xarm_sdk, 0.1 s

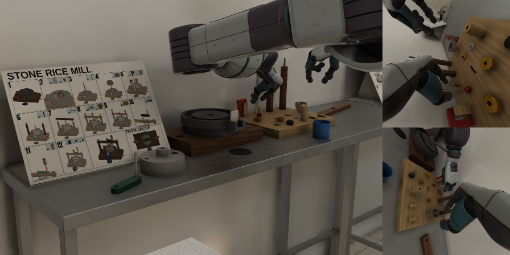R 693 -482 168, 38 -22 -90, 62 79 7, 17, tips 21 31 153, 23 84 154, 9 54 93. L 825 -315 95, 64 -6 -77, -1 100 -9, 14, tips 21 -34 153, 23 -82 155, 8 -54 93. Base. Camera -373 957 419, 76 -60 -25, -62 -78 0
right.set_servo_cartesian([692.7, -481.7, 167.8, 175.6, 26.1, 140.0])
right.set_gripper_position(123)
right.move_thumb(21.4, 31.5, 153.2)
right.move_index(23.0, 83.7, 154.4)
right.move_middle(8.7, 54.4, 92.8)
left.set_servo_cartesian([824.7, -314.6, 95.3, -173.6, 39.3, -175.5])
left.set_gripper_position(100)
left.move_thumb(21.5, -33.6, 153.1)
left.move_index(23.1, -81.5, 154.5)
left.move_middle(8.4, -54.4, 93.1)
base.move(0.0, 0.0, 0.0)

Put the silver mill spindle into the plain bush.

right.set_servo_cartesian([692.4, -482.0, 167.8, 175.6, 26.1, 140.0])
right.set_gripper_position(120)
right.move_thumb(21.5, 31.4, 153.2)
right.move_index(22.6, 83.4, 154.7)
right.move_middle(8.5, 53.7, 92.7)
left.set_servo_cartesian([829.7, -314.8, 92.3, -173.6, 39.3, -176.0])
left.set_gripper_position(82)
left.move_thumb(21.5, -37.6, 153.1)
left.move_index(23.1, -79.5, 154.6)
left.move_middle(9.1, -54.5, 93.0)
base.move(-0.1, -0.1, 0.0)
